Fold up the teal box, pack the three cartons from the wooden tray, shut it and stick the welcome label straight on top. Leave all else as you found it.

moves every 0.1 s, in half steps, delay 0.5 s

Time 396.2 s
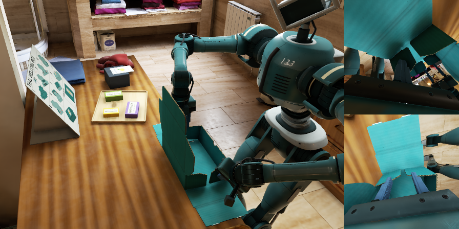C533 R510673491502600501593498537052e513614566 L543679436478570567424444534000e620610379

L472482464
L473458448
L491434448500500500500
L517432440489502506500
L539448424471504513500
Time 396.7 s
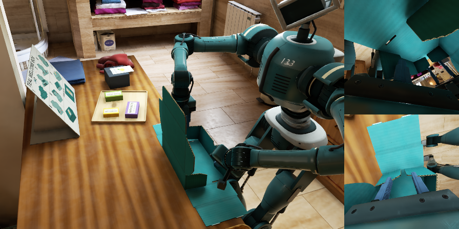C533 R510673491502600501593498537052e513614566 L543679450483571568423447536000e612608380

L551472410456504516500
L553488402452504520500
L551514402460498519500
L550542406474492518500
L550570418493488515500
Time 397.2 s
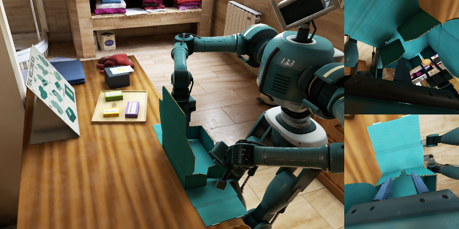C533 R510673491502600501593498537052e513614566 L541667438482573566425446538000e619605379

L546586429510484512500
L537592444515482509500
L528594458513484506500
L515588476509490506500
L501578494
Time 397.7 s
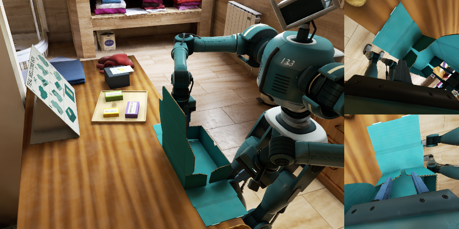C533 R510673491502600501593498537052e513614566 L556668412466586538433450555000e650610381

L495552503
L495524503
hold
hold
hold
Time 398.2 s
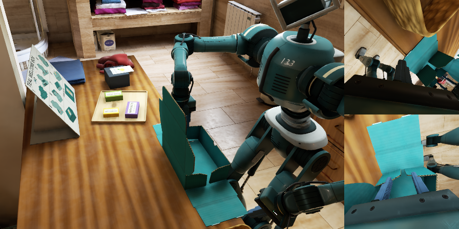C533 R510673491502600501593498537052e513614566 L564689401455579541431440541000e655613382

hold
hold
L496500499
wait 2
L496502501
L485502517500502500500
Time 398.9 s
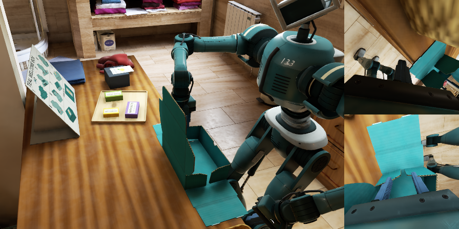C533 R510673491502600501593498537052e513614566 L564696402455579541431440541000e651613381

L475500534500506500500
L475482536
L480458533
L483438527498502498500
L485430524497504495500
L483428523492510499500
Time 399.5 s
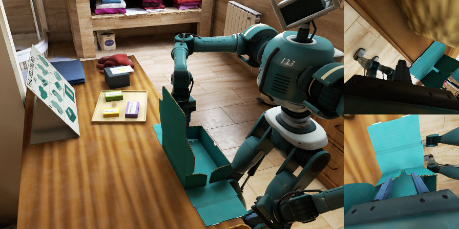C533 R510673491502600501593498537052e513614566 L562696404455579542432440541000e648612380

L481430525488518500500
L481436527487522502500
L480444529487526504510
L480450531489528506507
L479456535491530506512
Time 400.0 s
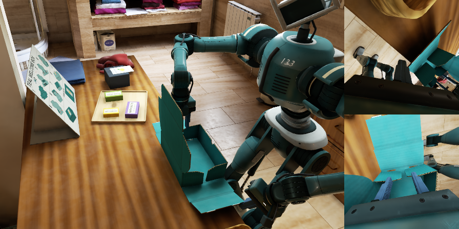C533 R509673491502600501593498537053e513614566 L558685409458580542432441544000e650612381

L479462537493530507500
L477470536495530507518
L476478540499530506500
L476486542501528506529
L477500547508522503500
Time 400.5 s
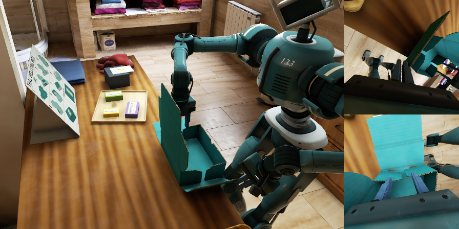C533 R509673491502600500593498536053e513614566 L554669416464584540444446563004e646609380

L476514553512514500529
L476528551515510497500
L477538545511508496514
L481542537501506494500
L486542532491502492500
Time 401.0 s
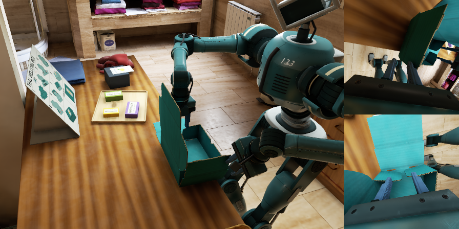C533 R509673491502600501593498536053e513614566 L549662426471584546466446577035e635606378

L490538523485500491500
L493532515481500490497e453484510
L494528509479500492500
L495522503477498492496
L498520502479500492500
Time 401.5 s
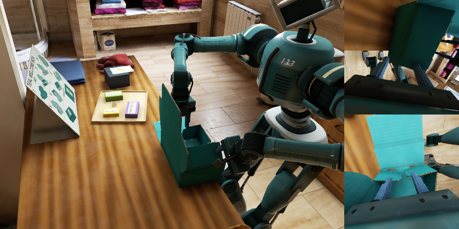C533 R509673491502600500593498537053e513614566 L543668438478580556473440575067e622608379

L498520498479500492497
L500522498479500492500
L500520498479500492496
L503520496479500490500
L503522494479500490494
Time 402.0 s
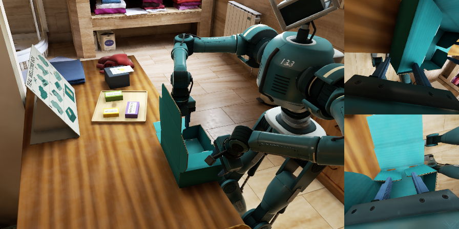C533 R509673491502600500593498537052e513614566 L542676442484590541468456584060e609604381

L503522494479500492500
L503522492479500492495
L501524494479500492500
L501524494479500492497
L501524494479500492500
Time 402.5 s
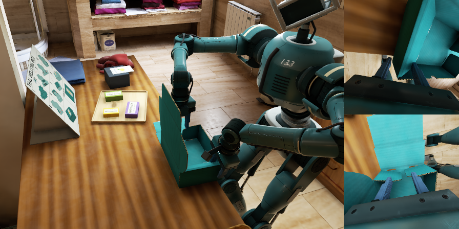C533 R509673491502600500593498537052e513614566 L542680442490596526467472590054e602602384

L501522494481500492500
L501514494489500494500
L504504489494500497485
L505502485
L507502483e509492496
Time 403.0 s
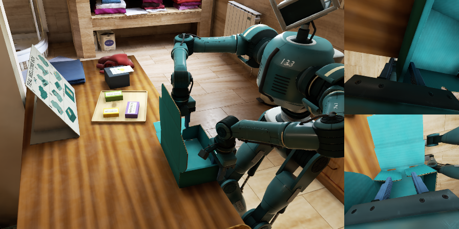C533 R509673491501600500593499537052e513614566 L542685441496600509465490593040e593600388

L505502487500498498486
hold
hold
hold
L501504496498500498493
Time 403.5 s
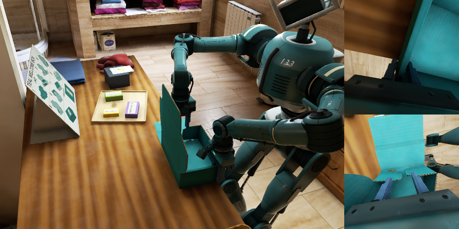C533 R510673491502600500593498537053e513614566 L543687440500600500466500594026e589600391

L501504496498500498493
L500504500500498500495
L500504500500498500495
L500504500500498500495
hold
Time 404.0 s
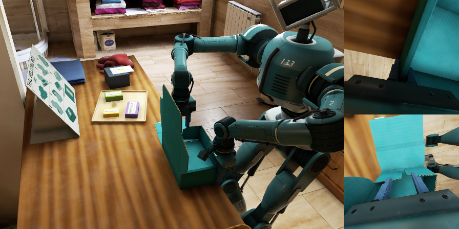C533 R510673491502600500593498537053e513614566 L543687438499600501465499594014e590599390

hold
L498508500500496500509
L498510500
L498514500
L500516500500498498509
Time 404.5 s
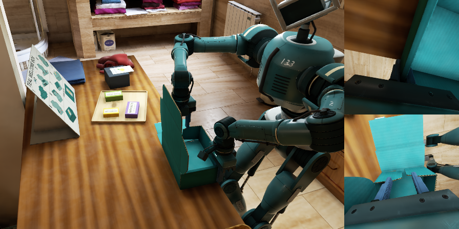C533 R510673491502600500593498537053e513614566 L544687438500600500466500594009e590599390

hold
hold
hold
L498506500500500500490
R499514504502500498500
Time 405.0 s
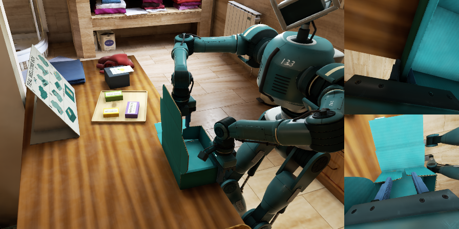C533 R510673491502600500593498537053e513614566 L543688438499600500465500594011e590599390

R497490504504494501500
R495464505505484505490
R489458504505462515500
R483474505508442524483 L502506500
R479490504511432528500 L506504501
R477492504513432529491e501474496 L511504504
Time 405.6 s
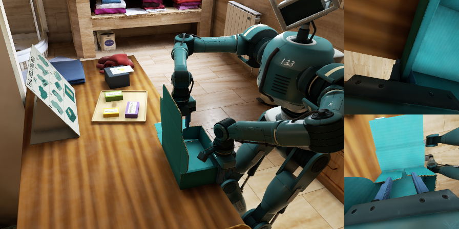C533 R510673491502600501593498538053e513614566 L544689438500600499467500594010e590599391

R479492502513432529500e501472504 L517504505
R479492502511432528491 L519504506
R480492500511430528500 L517504505
R480490500511432528492 L515506505
R482492499511432528500 L509506504
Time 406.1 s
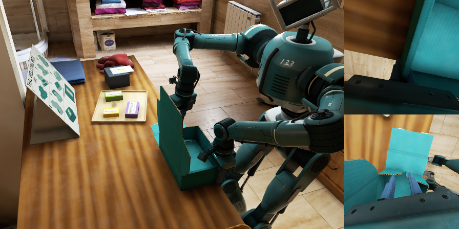C533 R506667493482598505567509574029e513608566 L544689438500600500465500594009e590599390

R482492499511432528493
R476492498509438526500
R467492494508448522500
R453496489506470513500
R451500491502490502500
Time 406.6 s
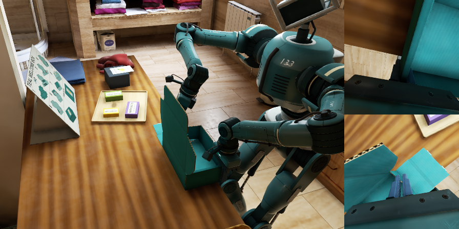C533 R501664493457590495508509599006e514603569 L547689439499600500465500594009e591599390

R480502509494504489500
R517502532486510475500
R543502551480514464500
R554502559478516455500e528506591
R559502564476516453500
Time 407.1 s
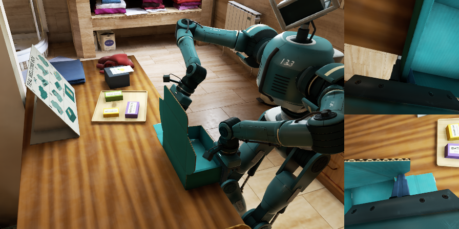C533 R492662492446582480465500594000e515601576 L547689439499600500465500594009e591599390

R561502564477516451500
R561504564477518451500
R557508565474520453500
R542532571472520462500
R526558578473520473500
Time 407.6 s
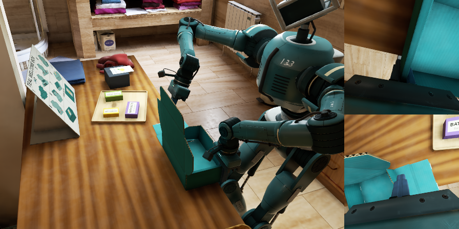C533 R499663502468591472478522595000e518603590 L547689439499600499465500594009e591599390

R510578579475520481500
R499586571477518490500
R494592556483516495500
R495590540486512497500
R497580518492508499500
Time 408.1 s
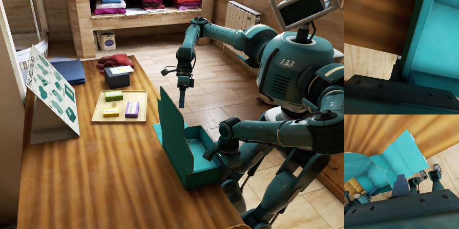C533 R512667520497588453507547588000e533609615 L547689439499600500465500594009e591599390

R500566502e482512487
R501538494
hold
R500502500
hold
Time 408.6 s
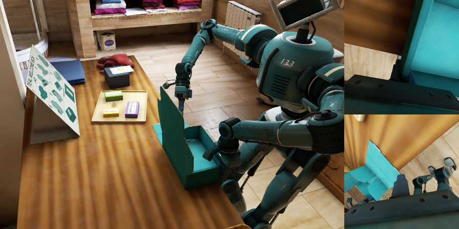C533 R512690535495579439522560577000e549616628 L547689439499600499465500594009e591599390

hold
R504500476
R508498457
R508480457
R509458465500500500500
R510438465502498500500
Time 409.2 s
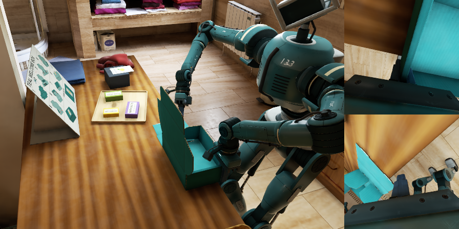C533 R512697535495579439523561576000e547617627 L547689439499600499465500594009e591599390

R513430464504496499500 L500506512502502498500
R510432465508490503500
R508434469509484508500
R508438469508478510500e473480479
R508444469506474511510e472480475
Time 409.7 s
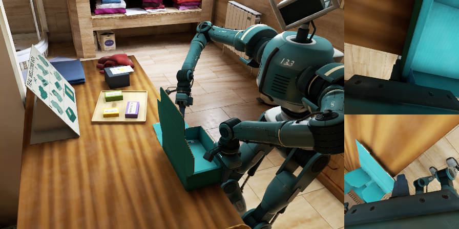C533 R513693529494580440523560577000e544617625 L548689438499600499464501593009e592599389

R508450467506472511507e472482476
R509454463504470511511e469486470
R510462459501470508500e467488468
R510470459499470508520e472488466
R510478457497472508500
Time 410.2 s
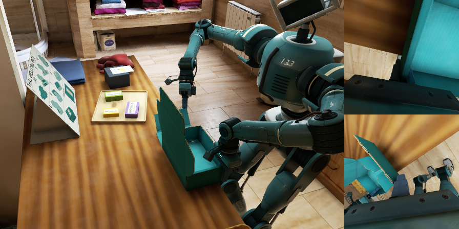C533 R515675521497583444512556582000e540613622 L548689439500600499464501593009e591599389

R511486453495472505529
R511498449492478499500
R516512446489484492530
R516526448492490488500
R513536454496492489514
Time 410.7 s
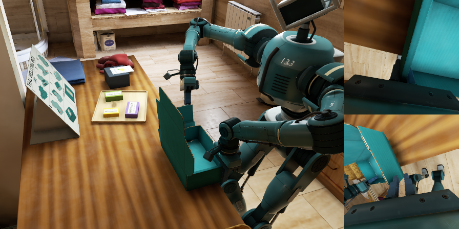C533 R518664511504584446485553583020e532609614 L548689439500600500464500593009e591599389

R509542461503494492500
R508542469511496498500
R506540477518500503500
R503534482521502508500
R502526490521500508500e481480458
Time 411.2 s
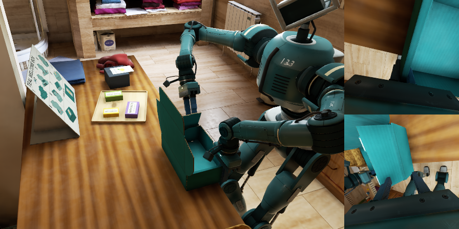C533 R522666497517580443472560575065e523613602 L548689439500600499464500593009e591599390

R501522494521500508495e484482456
R500518498521500508500e488486465
R500518500521500508494e488488465
R500518502519500506500
R497520504521500506496
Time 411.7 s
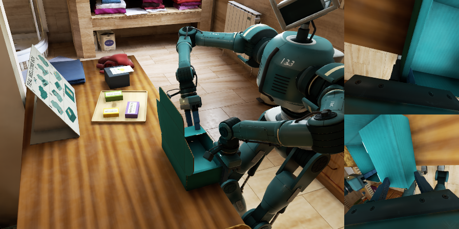C533 R524674491518585451470552580066e519614592 L548689439500600499464500593009e591599390

R497518504521500508500
R497520506521500508494
R497520506521500508500
R497522508521500506496
R497524506521500506500
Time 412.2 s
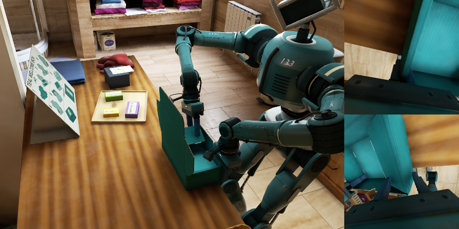C533 R524679490512594467467535588057e515610582 L548689439499600499464500593009e591599390

R497524506521500508497
R497522504519500508500
R499520504517500507497
R497512508511500504500
R496506511506500501488
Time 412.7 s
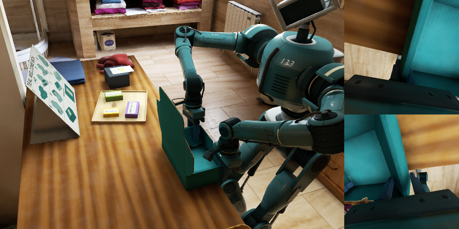C533 R524684491505599486465515593043e514608570 L548689439500600500464500593009e591599390

R494500513
R493500517 L503506496
R493502515504500501490
R494502511504500501486
hold
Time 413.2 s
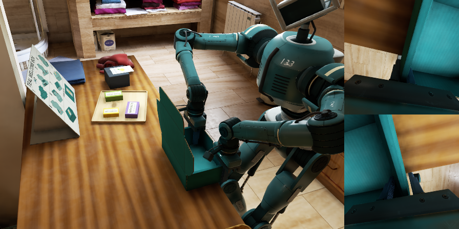C533 R523688492500600499465501594038e513608563 L548689439500600500464500593009e591599390

hold
R497504504504502501492
R497504504502502500492
R498504500502500500495
R498504500500500500495
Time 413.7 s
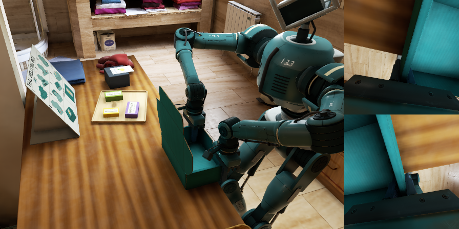C533 R523688494500600499465501594016e513608565 L547689440499600500465500594009e591599390

hold
hold
R498508500500500500509
R498510500
R498514500
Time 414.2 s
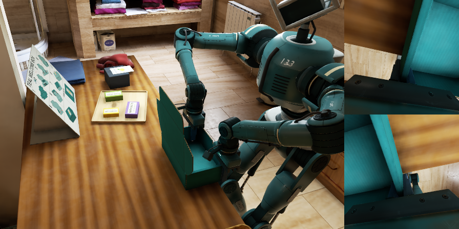C533 R523688495500600500465500594009e513608565 L547689440499600500464500593009e591599390

R498514500500502500509
hold
R500508500
hold
hold
R494492499500500500490 L496492497
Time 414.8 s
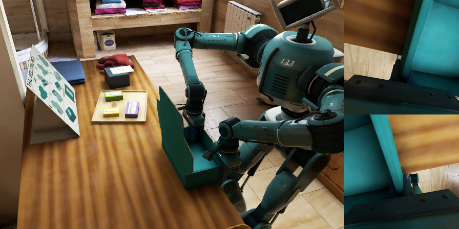C533 R522689495500600500465500594010e513608565 L547689440499600500464500593009e591599390

R484480499 L485482495
R460480497500500500500 L460480495
R442490495 L442490495
R432498495 L430496495
R432498494e500496490 L430498495
R440498493 L438498495
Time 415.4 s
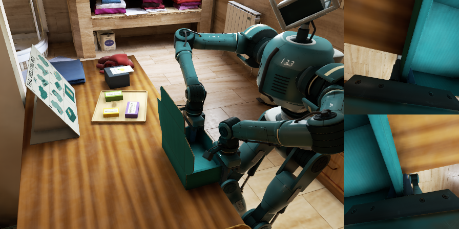C533 R522689495500600500465500594010e513608565 L547688440500600500465500594009e591599390

R452498495 L450498497
R472500497 L469498500
L487498502
hold
hold
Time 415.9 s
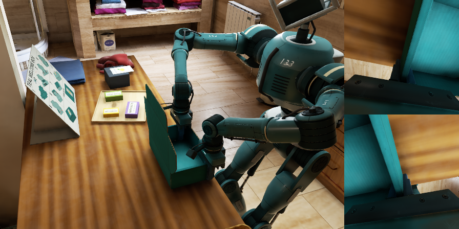C533 R508687493501600500465500594009e513608565 L533686438501600500465500594009e584600394

B504498500
B514491500
B526482500
B535476499
B537476499
